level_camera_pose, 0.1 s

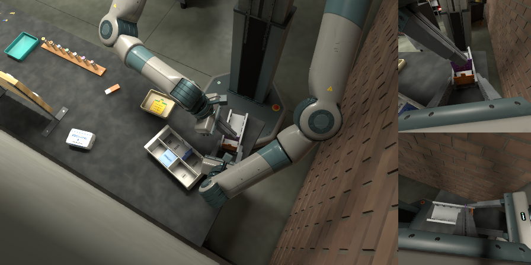R 53 893 358, 52 84 -16, -29 0 -96, 1. L 46 953 335, 22 63 75, 96 0 -29, 69. Camera 1824, -6 92 38, 100 7 0
R513723339552584484471500404001 L512738334522563575596500471069

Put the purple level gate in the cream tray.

R513721340552584484471500404000 L511738334522563574596500471059
